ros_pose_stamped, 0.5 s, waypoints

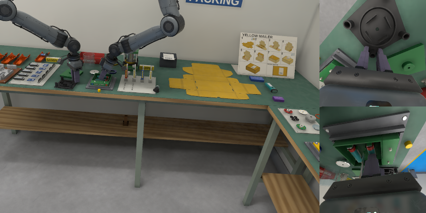R 144 5 846, 10 44 -89, -99 0 -11, 0. L 137 155 824, 0 0 -100, 75 66 0, 24. Base. Camera -1240 -282 1501, 86 -5 -51, 0 -100 9
right_pose: {position: {x: 0.1437, y: 0.0049, z: 0.8464}, orientation: {x: -0.698, y: 0.677, z: 0.122, w: 0.198}}
right_gripper: {position: 0.0000}
left_pose: {position: {x: 0.1369, y: 0.1555, z: 0.8236}, orientation: {x: -0.414, y: -0.910, z: 0.000, w: 0.001}}
left_gripper: {position: 0.0243}
base: {forward: 0.0000, left: 0.0000, turn_left: 0.000}

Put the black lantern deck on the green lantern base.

right_pose: {position: {x: 0.1457, y: -0.0031, z: 0.8544}, orientation: {x: -0.702, y: 0.673, z: 0.118, w: 0.200}}
left_pose: {position: {x: 0.1369, y: 0.1535, z: 0.8356}, orientation: {x: -0.390, y: -0.921, z: 0.000, w: 0.001}}
left_gripper: {position: 0.0000}
base: {forward: -0.0003, left: 0.0002, turn_left: 0.000}
